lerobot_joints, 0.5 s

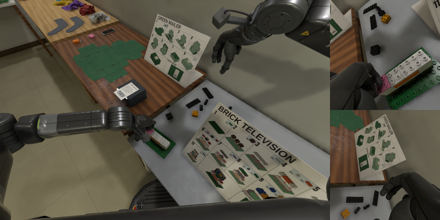R joints 102 57 -78 119 -108 87 -120, 459 -220 362, 0 1 -100, 100 0 0, 45, tips 15 17 124, 24 76 126, 7 77 125, -10 40 66, -22 39 59. L joints 67 40 -94 119 44 -62 44, 363 65 63, -11 12 -99, -72 68 16, 26, tips 16 -17 106, 17 -74 104, 7 -44 74, -10 -41 66, -22 -39 59. Torso joints 294. Base. Camera 83 -7 636, 59 -4 -81, -7 -100 0
{"right_j1.pos": 102.4, "right_j2.pos": 57.2, "right_j3.pos": -77.8, "right_j4.pos": 118.8, "right_j5.pos": -107.6, "right_j6.pos": 87.2, "right_j7.pos": -119.6, "right_grip.pos": 47, "right_thumb_x.pos": 15.0, "right_thumb_y.pos": 16.7, "right_thumb_z.pos": 124.2, "right_index_x.pos": 24.2, "right_index_y.pos": 76.1, "right_index_z.pos": 125.6, "right_middle_x.pos": 6.7, "right_middle_y.pos": 76.6, "right_middle_z.pos": 125.5, "right_ring_x.pos": -9.7, "right_ring_y.pos": 39.9, "right_ring_z.pos": 65.8, "right_little_x.pos": -21.6, "right_little_y.pos": 39.5, "right_little_z.pos": 59.1, "left_j1.pos": 67.1, "left_j2.pos": 39.9, "left_j3.pos": -93.7, "left_j4.pos": 119.1, "left_j5.pos": 44.0, "left_j6.pos": -61.6, "left_j7.pos": 44.2, "left_grip.pos": 27, "left_thumb_x.pos": 16.1, "left_thumb_y.pos": -17.2, "left_thumb_z.pos": 106.4, "left_index_x.pos": 16.9, "left_index_y.pos": -73.6, "left_index_z.pos": 104.2, "left_middle_x.pos": 6.6, "left_middle_y.pos": -43.6, "left_middle_z.pos": 74.1, "left_ring_x.pos": -9.8, "left_ring_y.pos": -40.6, "left_ring_z.pos": 65.8, "left_little_x.pos": -21.7, "left_little_y.pos": -39.3, "left_little_z.pos": 59.3, "t1.pos": 294.4, "forward.pos": 0.0, "left.pos": 0.0, "turn_left.pos": 0.0}

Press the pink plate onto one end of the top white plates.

{"right_j1.pos": 102.7, "right_j2.pos": 57.2, "right_j3.pos": -77.6, "right_j4.pos": 118.8, "right_j5.pos": -107.3, "right_j6.pos": 87.5, "right_j7.pos": -119.7, "right_grip.pos": 47, "right_thumb_x.pos": 15.1, "right_thumb_y.pos": 16.8, "right_thumb_z.pos": 124.2, "right_index_x.pos": 24.2, "right_index_y.pos": 76.2, "right_index_z.pos": 125.5, "right_middle_x.pos": 6.7, "right_middle_y.pos": 77.1, "right_middle_z.pos": 125.4, "right_ring_x.pos": -9.7, "right_ring_y.pos": 39.8, "right_ring_z.pos": 65.8, "right_little_x.pos": -21.3, "right_little_y.pos": 39.4, "right_little_z.pos": 58.5, "left_j1.pos": 70.0, "left_j2.pos": 40.3, "left_j3.pos": -93.9, "left_j4.pos": 121.1, "left_j5.pos": 47.1, "left_j6.pos": -63.4, "left_j7.pos": 44.8, "left_grip.pos": 30, "left_thumb_x.pos": 16.0, "left_thumb_y.pos": -16.9, "left_thumb_z.pos": 106.2, "left_index_x.pos": 15.4, "left_index_y.pos": -78.2, "left_index_z.pos": 109.6, "left_middle_x.pos": 6.6, "left_middle_y.pos": -43.6, "left_middle_z.pos": 74.2, "left_ring_x.pos": -9.8, "left_ring_y.pos": -40.7, "left_ring_z.pos": 65.7, "left_little_x.pos": -21.5, "left_little_y.pos": -39.3, "left_little_z.pos": 59.0, "t1.pos": 292.3, "forward.pos": -0.1, "left.pos": 0.1, "turn_left.pos": 0.0}
